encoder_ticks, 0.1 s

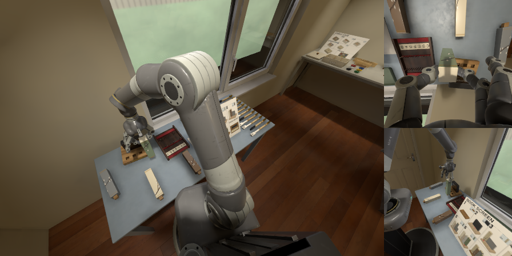R joints -21 26 18 101 -25 66 -82, 487 309 250, -5 0 -100, -26 97 1, 32, tips 0 -29 175, 30 94 176, 0 26 177, -30 95 176. Torso joints 770. Base. Camera 14 138 873, 61 -16 -78, -25 -97 0
1810,2345,2247,3202,1764,2799,1114,32,0,-29,175,30,94,176,0,26,177,-30,95,176,770,0,0,2048

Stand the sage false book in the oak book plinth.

1790,2376,2234,3154,1753,2772,1164,17,0,-9,168,30,95,176,0,-4,165,-30,95,177,770,0,0,2048
